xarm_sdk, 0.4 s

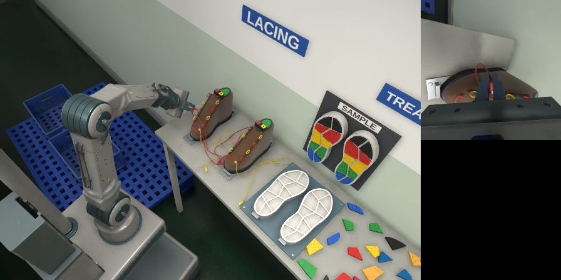R 566 48 105, 65 -15 -74, 76 13 64, 7. Camera -97 -545 1034, 49 36 -79, 59 -80 0
arm.set_servo_cartesian([565.9, 48.2, 104.9, 139.2, 11.5, 90.2])
arm.set_gripper_position(50)

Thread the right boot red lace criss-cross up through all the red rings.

arm.set_servo_cartesian([566.1, 39.9, 106.5, 139.2, 11.5, 90.2])
arm.set_gripper_position(0)
